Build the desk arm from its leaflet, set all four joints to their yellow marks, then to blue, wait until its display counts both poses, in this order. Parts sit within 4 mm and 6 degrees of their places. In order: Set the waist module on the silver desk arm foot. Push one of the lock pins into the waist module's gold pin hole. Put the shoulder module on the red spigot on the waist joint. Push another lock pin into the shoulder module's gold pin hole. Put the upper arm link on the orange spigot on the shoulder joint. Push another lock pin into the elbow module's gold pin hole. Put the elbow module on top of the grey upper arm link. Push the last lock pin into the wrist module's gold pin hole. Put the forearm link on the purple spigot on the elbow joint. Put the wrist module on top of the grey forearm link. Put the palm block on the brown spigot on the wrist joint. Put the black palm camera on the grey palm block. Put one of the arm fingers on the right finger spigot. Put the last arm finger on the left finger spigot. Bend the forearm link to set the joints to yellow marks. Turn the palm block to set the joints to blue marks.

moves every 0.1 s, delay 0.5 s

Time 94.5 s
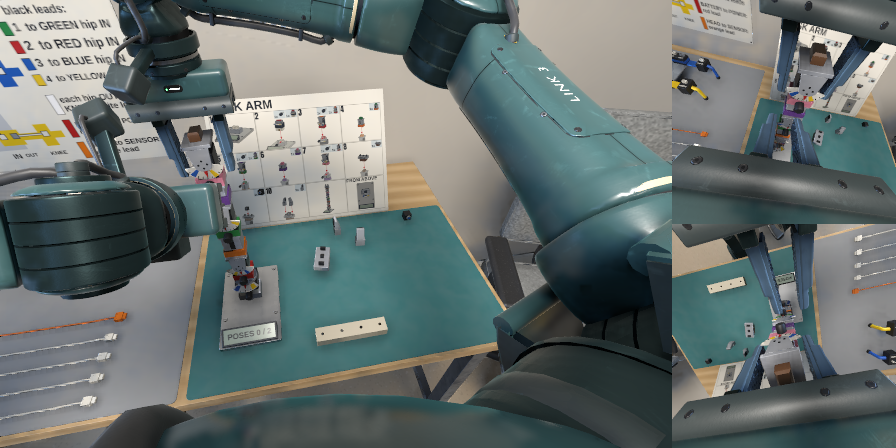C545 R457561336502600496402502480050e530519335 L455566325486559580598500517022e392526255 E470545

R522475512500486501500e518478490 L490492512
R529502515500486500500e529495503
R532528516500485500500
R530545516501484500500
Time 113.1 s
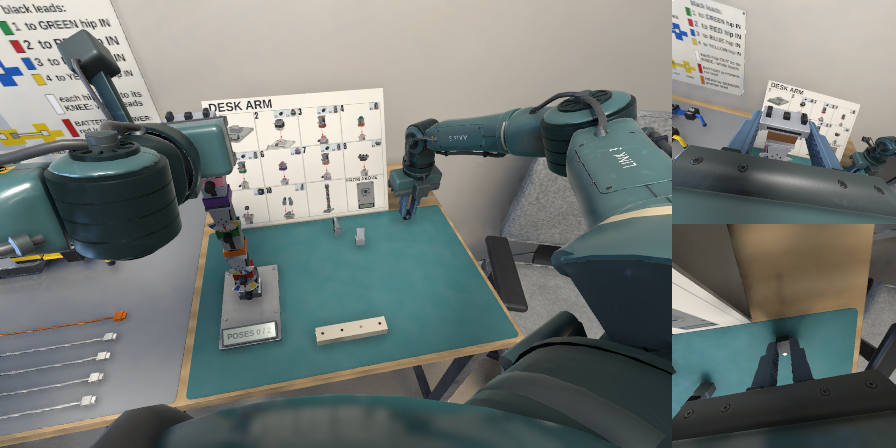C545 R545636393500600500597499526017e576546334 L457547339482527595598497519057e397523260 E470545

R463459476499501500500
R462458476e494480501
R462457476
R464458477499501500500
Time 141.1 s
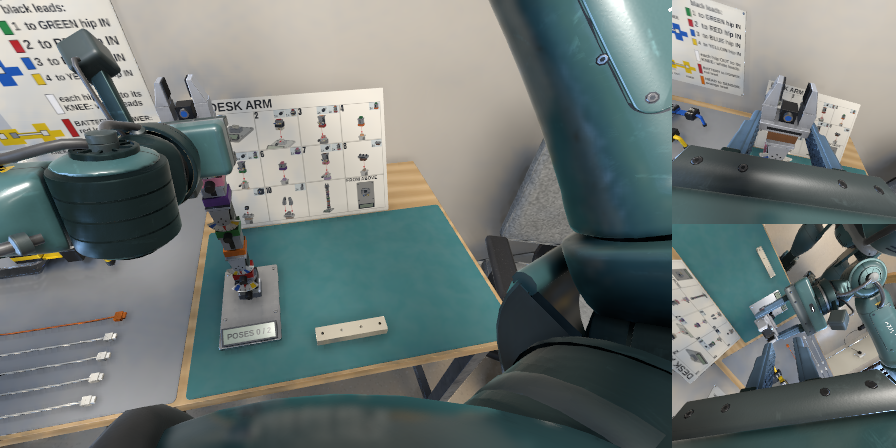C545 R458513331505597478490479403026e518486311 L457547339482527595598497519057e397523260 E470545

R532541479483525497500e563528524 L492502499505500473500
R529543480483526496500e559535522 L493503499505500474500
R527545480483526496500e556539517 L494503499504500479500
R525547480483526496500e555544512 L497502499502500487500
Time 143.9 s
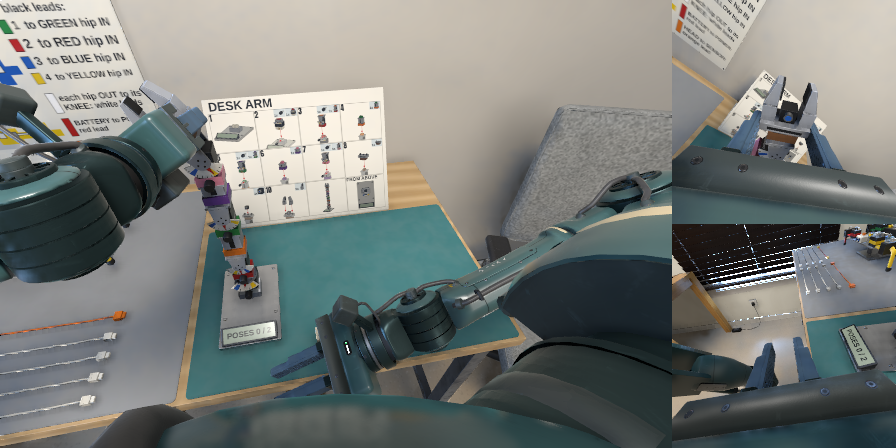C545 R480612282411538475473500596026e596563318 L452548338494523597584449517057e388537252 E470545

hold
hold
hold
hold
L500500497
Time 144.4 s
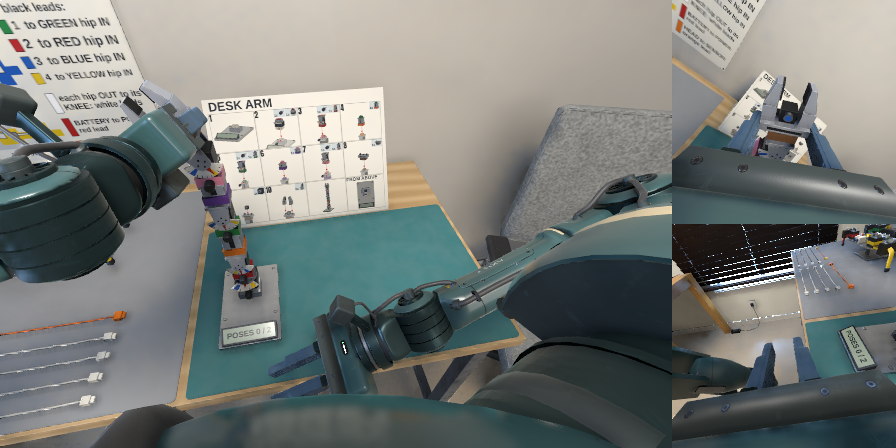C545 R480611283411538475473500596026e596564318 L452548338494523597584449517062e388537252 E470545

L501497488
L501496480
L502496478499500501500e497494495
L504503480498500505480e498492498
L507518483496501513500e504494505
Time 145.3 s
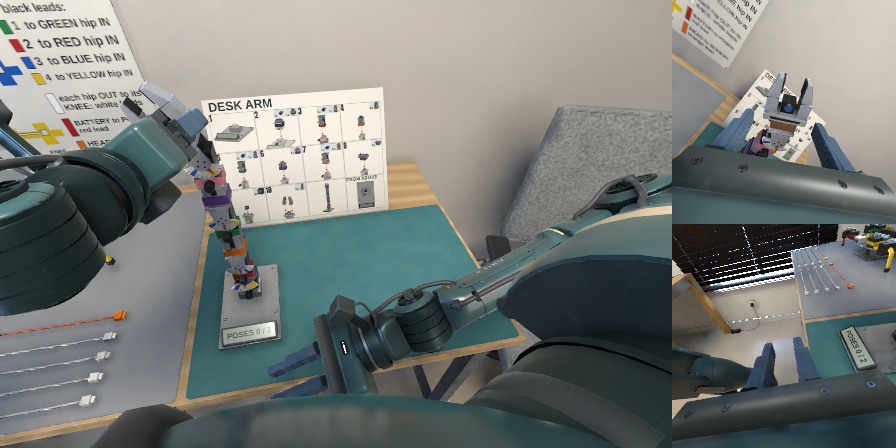C545 R480612283411538475473499596026e596564318 L453547331494524597585450517078e387536250 E470545

L501521511495501513500
L500510507
L500502502499500501500
hold
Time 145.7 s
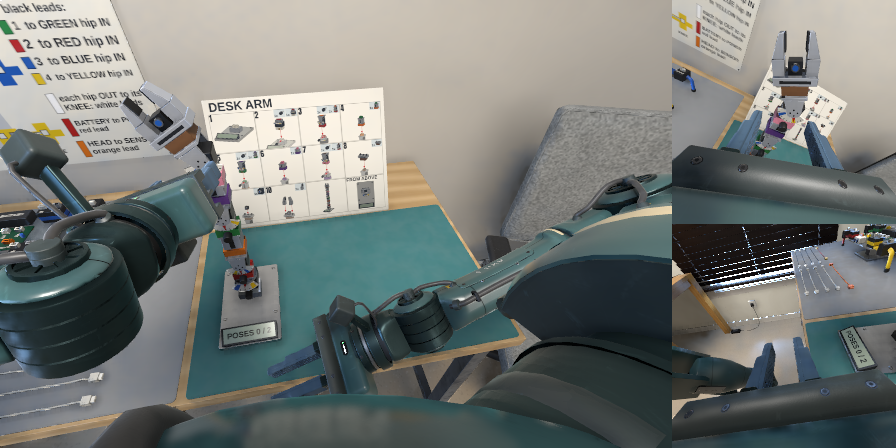C545 R480611283411538475473499596026e596564318 L457559325488530595595477519058e391534255 E470545

hold
L500503512
L499508523
R500500500 L497510526
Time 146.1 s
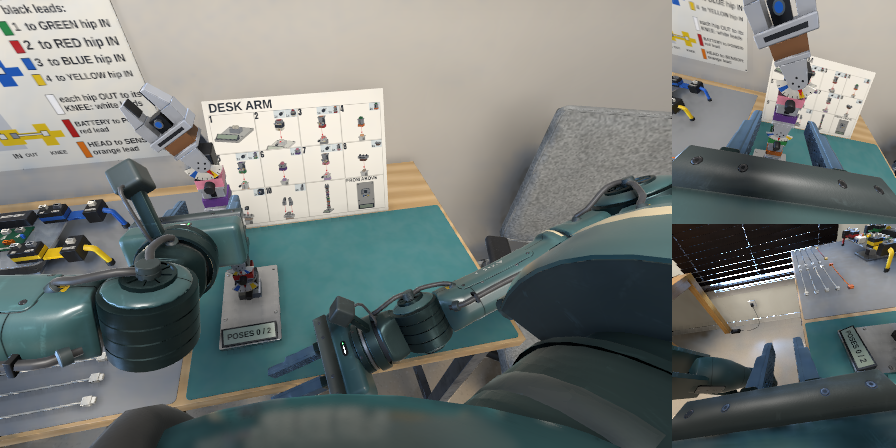C545 R480612283411538475473499596026e596564318 L458570328483534592598500518058e396535261 E470545

L496508523e503501503
L498504513
hold
L500501500
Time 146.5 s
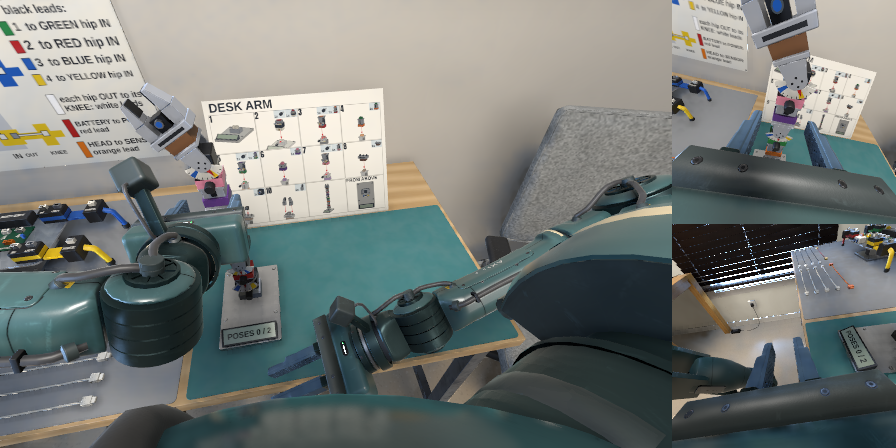C545 R480612283411538475473499596026e596564318 L458571331483534592598500519058e397535262 E470545

L500500499500500500460
L500500500500500500460
L500500500500500500460
L499500500500500500460
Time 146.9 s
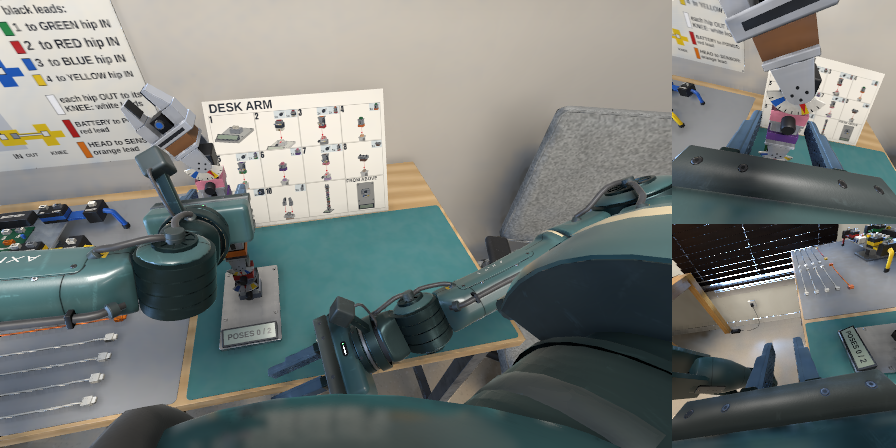C545 R480612283411538475473499596026e596565318 L457574340483534592598500519058e399537263 E470545

L500500500500500500464
hold
hold
hold
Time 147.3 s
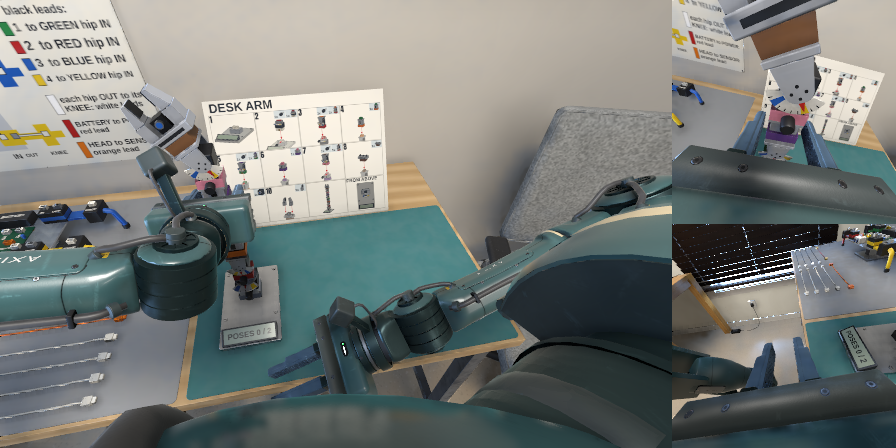C545 R480612283411538475473499596026e596565318 L457575340483534592598500518045e399537263 E470545

L504501501501495495500
L509502502503489491500
L513504505504486487500
L514507507505484485500
L514509508506484485500e528522516
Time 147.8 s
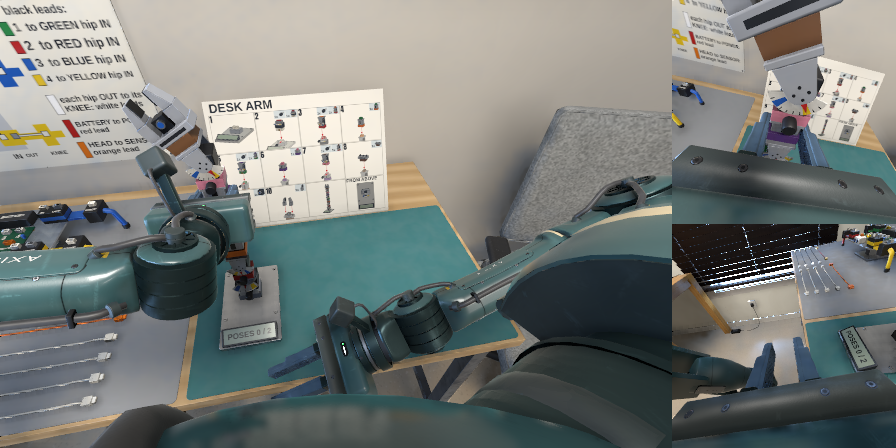C545 R480612283411538475473499596026e596565318 L457575340483534592598500519036e399537263 E470545

L514511510507485485500e528521514
R501500501499501500500 L511513511507484485500e529522512
R500500501 L509514512507484486500e530522510
R500500500500500500500 L507514511507486488500e526519507
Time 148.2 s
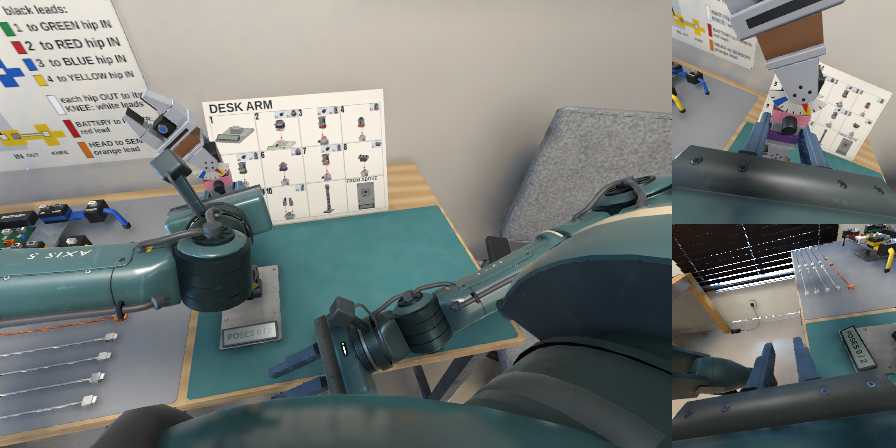C545 R480612283411538475473499596026e596565318 L460575341471533590593488535036e405541268 E470545

L505513509507488490500
L502510505504493494500
hold
L497501496500501497500
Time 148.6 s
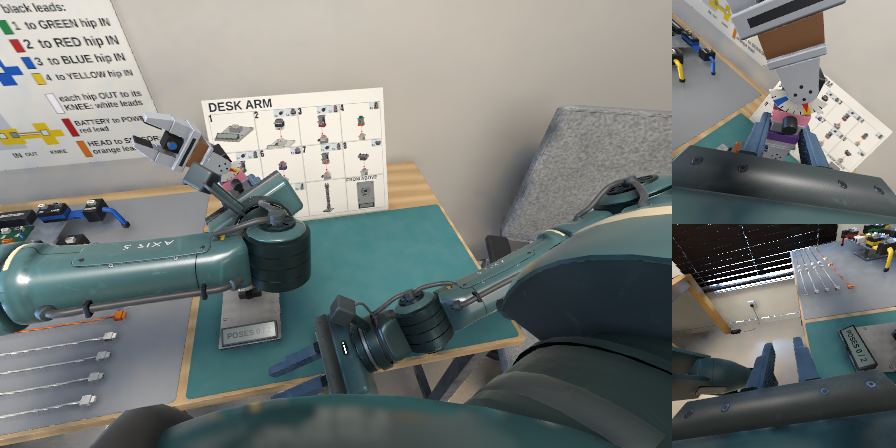C545 R480611283411538475473500596026e596564318 L464577345456531584577466553036e417549274 E470545

L494499493501503496500
L495499494501503497500
R500500500
hold
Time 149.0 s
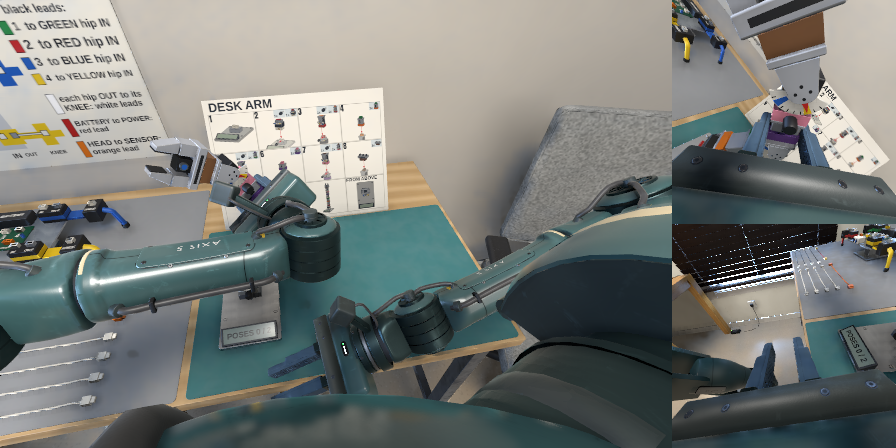C545 R480612282411538475473500596026e596564318 L466580348448529580565453560036e425555276 E470545

hold
L497497495495506506500
L495493491491513511500
L491491489490517514500e472475491
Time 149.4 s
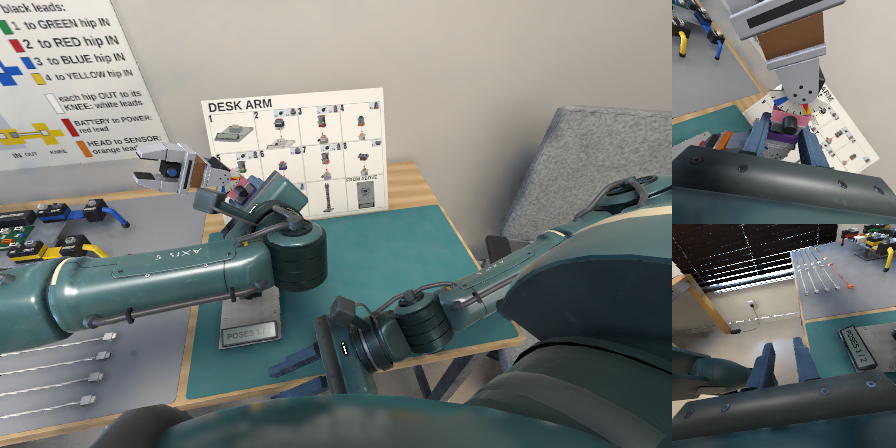C545 R480612282411538475473500596026e596564318 L464579346452529583565449556036e421556274 E470545

L489491489490518517500e469473488
L486492490491518519500e469474485
L483494491492517519500e471474483
L481497493493517520500e472473481
L480500495495518521500
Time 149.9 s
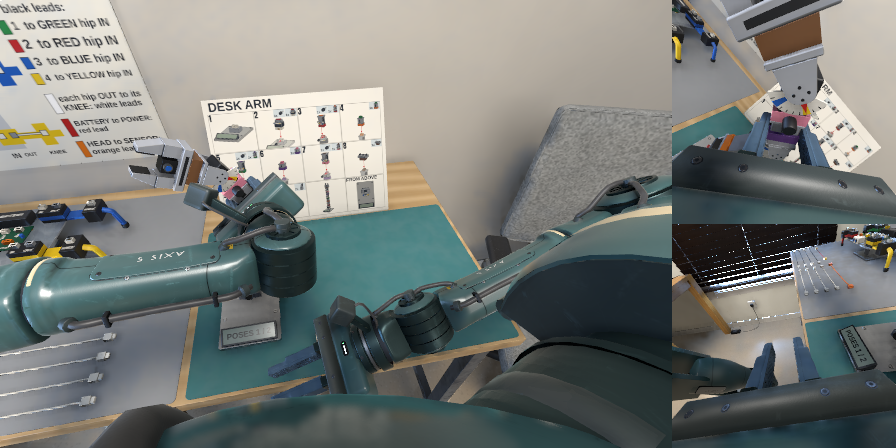C545 R480612282411538475473500596026e596564317 L464578344458530585573456552036e416553273 E470545

L479503498496518521500
L479506501497517522500
L479509504499517522500e483482480
L481512506500517521500e487485483
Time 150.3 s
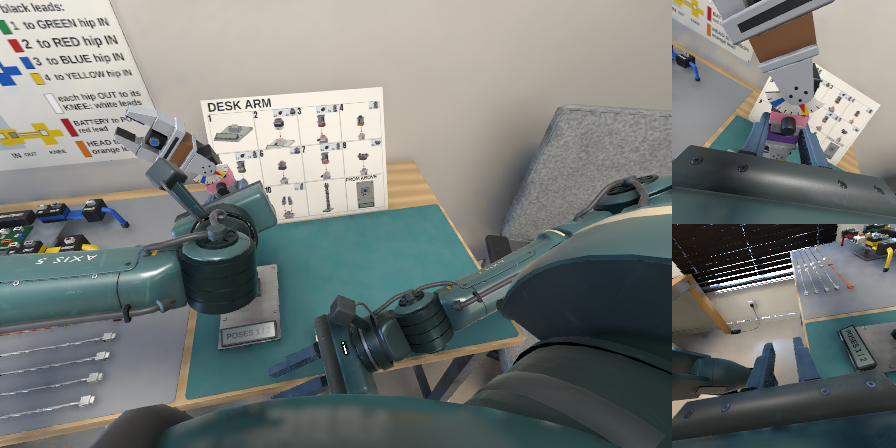C545 R480611282411538475473500596026e596564318 L460574341476533591593479531036e403543267 E470545

L482514508501517520500
L484516510502517519500
L486518511503516518500
L489517510504514515500
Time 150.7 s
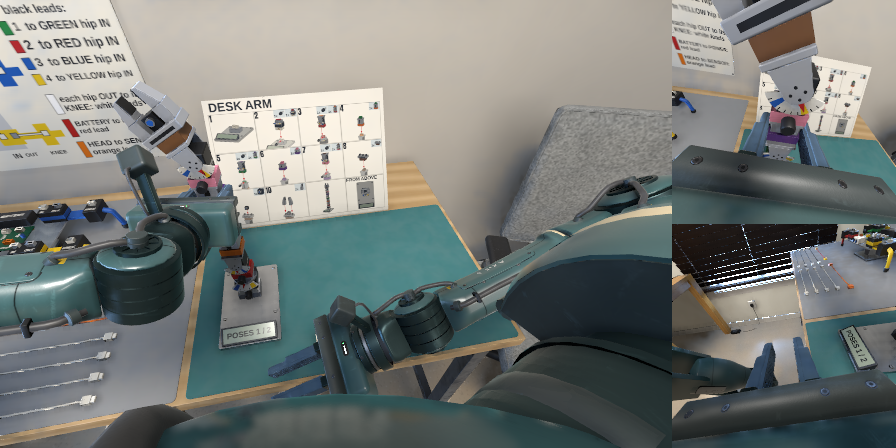C545 R480612283411538475473500596026e596564318 L455574340494533594600506504036e392534257 E470545

L494514507502509509500
L498509503
L505503499500498503500
L509500496501496504500e509493511
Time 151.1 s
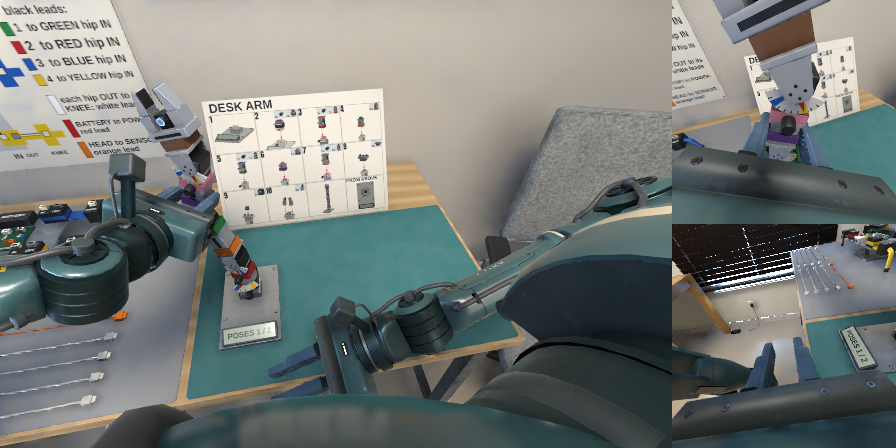C545 R480612283411538475473500596026e596565318 L449576342511531594592533478036e387529250 E470545

L507500496500497502500
hold
hold
hold
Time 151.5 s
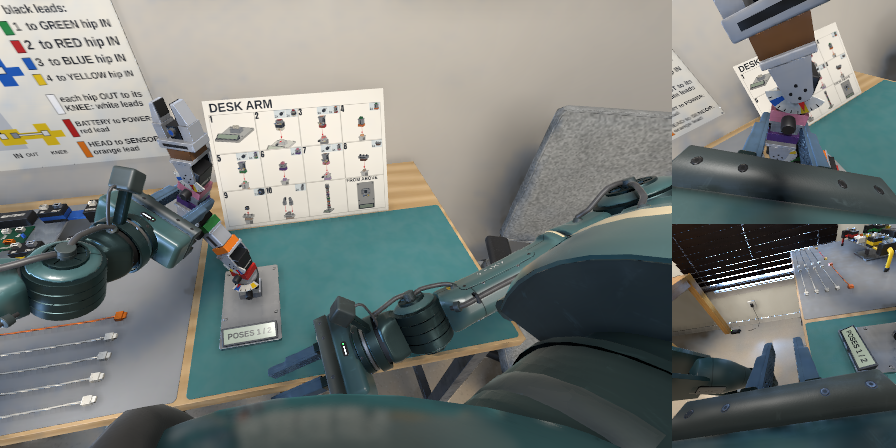C545 R480612283411538475473500596026e596565318 L446580344520529593582547468036e385530247 E470545

L502502500499500499520
hold
hold
hold
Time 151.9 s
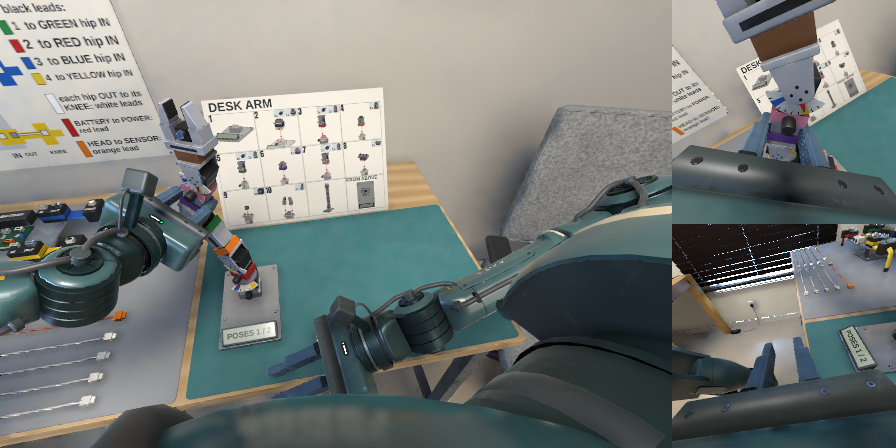C545 R480612282411538475473500596026e596564318 L448579343515529595581551471036e387528250 E470545

L500499499
L499496491
L497493481
L496491475500500497500
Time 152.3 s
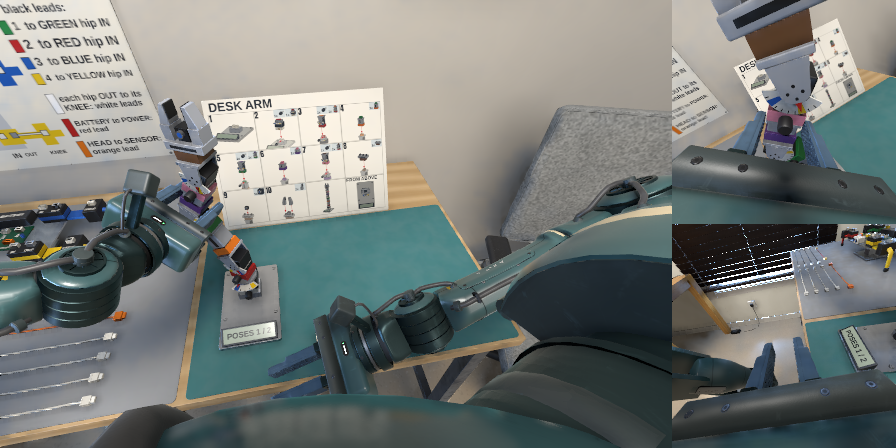C545 R480612282411538475473500596026e596564318 L448580343515530594582550471054e387528250 E470545

L497487473499500493524
L501473474497501484500e487489471
L505458478495501476500e487483467
L508452486495501474500e491482472
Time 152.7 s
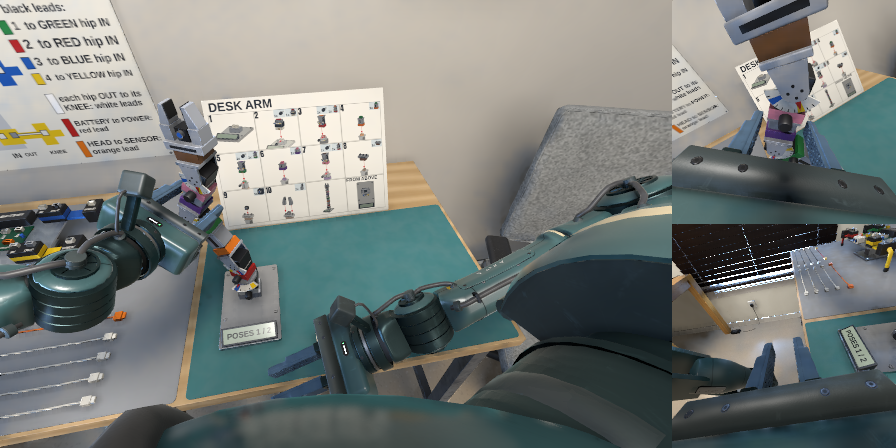C545 R480612282411538475473500596026e596564317 L448578340515530594582550471056e387528249 E470545

L510454494496502476500e496484481
L510468501497502482500
L507483506498501489500
L503493506499500495500
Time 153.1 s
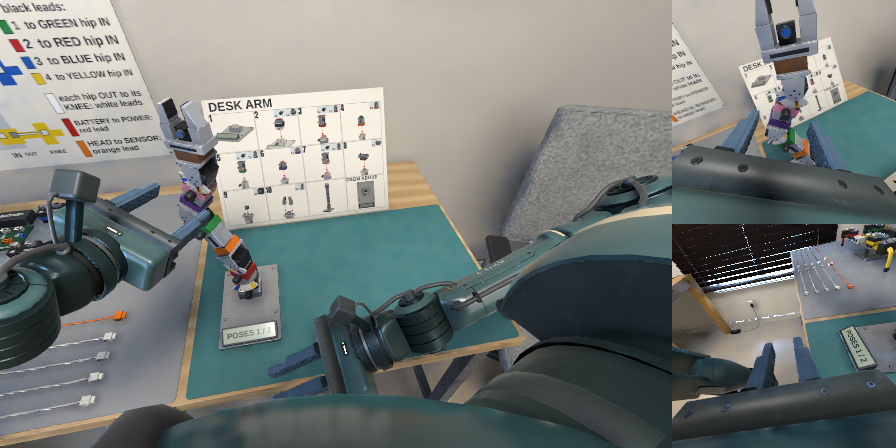C545 R480611282411538475473500596026e596564318 L448569329521529593589533469070e381525238 E470545

hold
L500500500
hold
hold
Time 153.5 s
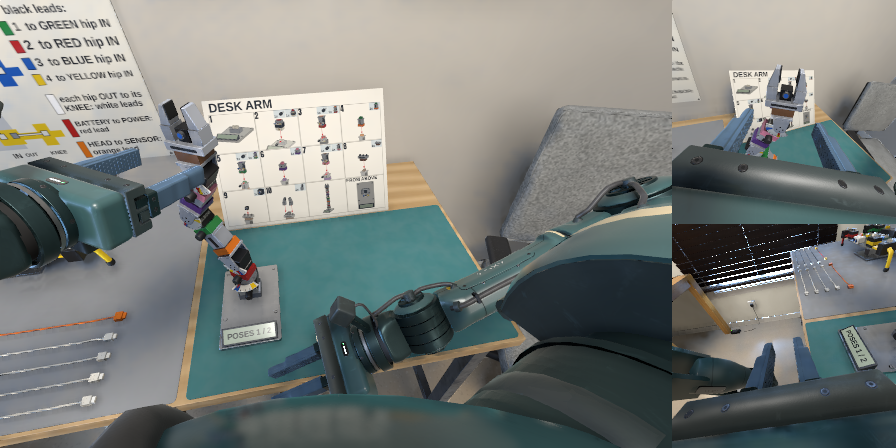C545 R480612283411538475473500596026e596565318 L452552327531526591594502467080e379519230 E470545

hold
L502504512500500499500
L505507524500499498500
L508508528
L508506523
L505503513
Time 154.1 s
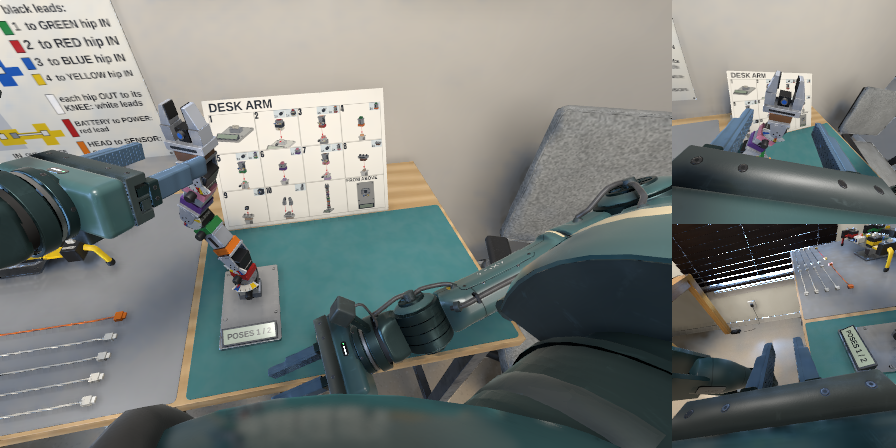C545 R480612282411538475473500596026e596565318 L452551328532526591594500467080e379518230 E470545

hold
hold
L499500500500500500460
L499500500500500500460
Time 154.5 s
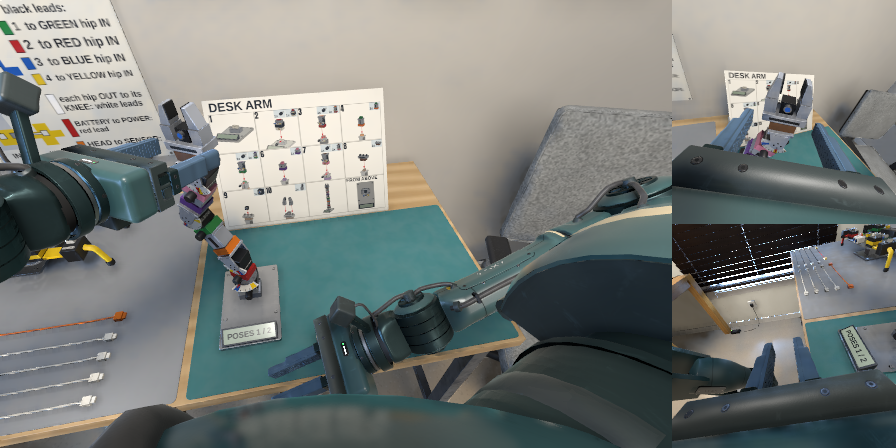C545 R480612282411538475473500596026e596565317 L454554336532526591595498468080e382521238 E470545

L500500500500500500460
L501500500500500500460
L500500500500500500460
L500500500500500500490
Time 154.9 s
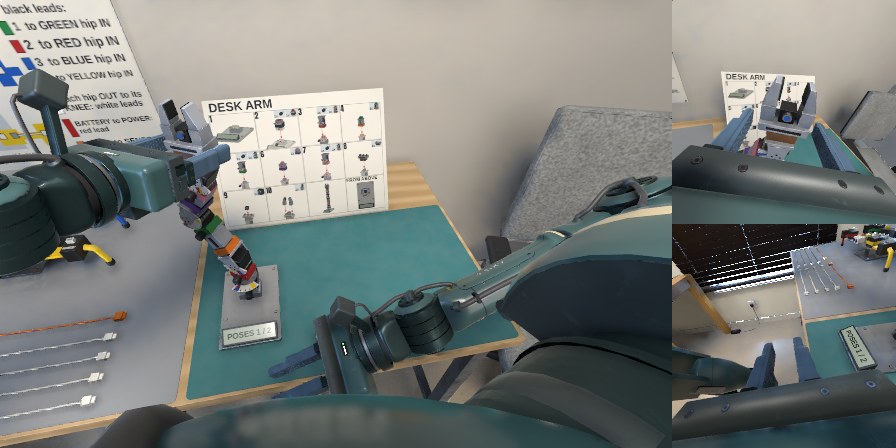C545 R480612282411538475473500596026e596565318 L455555339532525591595498468080e383522241 E470545

L500500500500500500490
L500500500500500500490
hold
hold
